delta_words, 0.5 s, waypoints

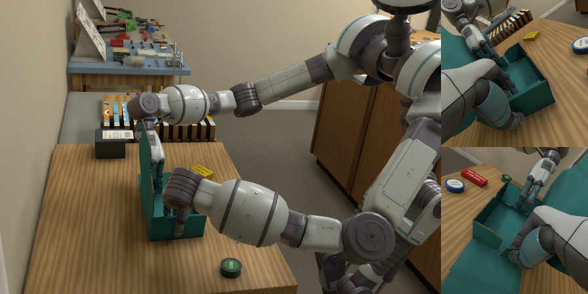R -140 755 1286, 8 100 2, 24 0 -97, 0, tips 20 48 152, 25 64 155, 9 56 78. L -59 767 1078, -4 99 12, 28 13 -95, 44, tips 22 -27 153, 30 -90 154, 6 -93 155. Base. Camera 1610, 4 43 90, 100 -9 0

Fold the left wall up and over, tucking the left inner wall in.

R down 1 tipaway 0t505527489i506472486m500500500 L right 2 down 13 near 7 tipnear 7 tipright 2 close 9t500495499i500505499m500503499 B500500500
